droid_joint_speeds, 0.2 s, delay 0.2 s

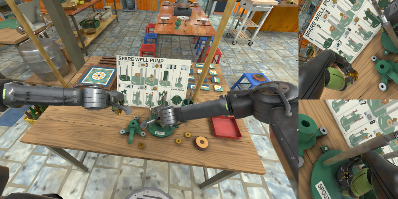R joints 86 13 -120 97 -144 58 -99, 488 2 40, 8 -18 -98, 90 44 -1, 51, tips 15 13 124, 23 79 125, 6 79 126, -10 40 66, -21 39 59. L joints 93 57 -109 129 41 -70 71, 444 210 157, 5 17 -98, -98 18 -1, 5, tips 15 -37 124, 23 -57 125, 6 -57 125, -10 -43 56, -22 -42 51. Torso joints 440. Base. Camera 102 13 628, 67 9 -74, 14 -99 0

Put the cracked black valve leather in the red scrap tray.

[0.03, 0.00, 0.01, 0.02, 0.03, 0.01, -0.01, 0.64, 0.000, 0.005, -0.002, 0.000, 0.000, 0.000, 0.000, 0.000, 0.000, 0.000, 0.000, -0.011, 0.003, 0.000, -0.011, 0.00, 0.00, 0.00, 0.00, 0.00, 0.00, 0.00, 1.00, 0.000, 0.000, 0.000, 0.000, 0.000, 0.000, 0.000, 0.000, 0.000, 0.000, 0.000, 0.000, 0.000, 0.000, 0.000, 0.000, 0.000, 0.000, 0.00]
